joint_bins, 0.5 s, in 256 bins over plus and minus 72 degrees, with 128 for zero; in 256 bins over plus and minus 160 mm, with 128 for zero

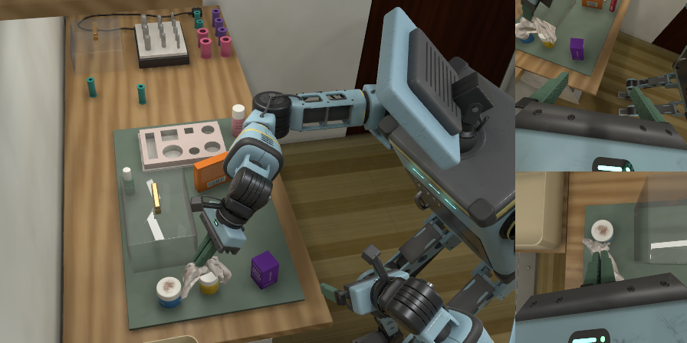R joints 124 23 -81 80 -120 82 61, 703 -123 126, 55 -3 -83, -7 -100 -1, 3. L joints 99 39 -36 106 -71 90 -33, 485 119 207, -8 -75 -66, -99 12 -2, 110. Torso joints 307. Base. Camera 1017 597 1155, -38 -61 -70, -87 49 4

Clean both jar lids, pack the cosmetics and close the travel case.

132 123 130 116 134 133 121 12 128 128 128 128 128 128 128 255 128 128 128 128
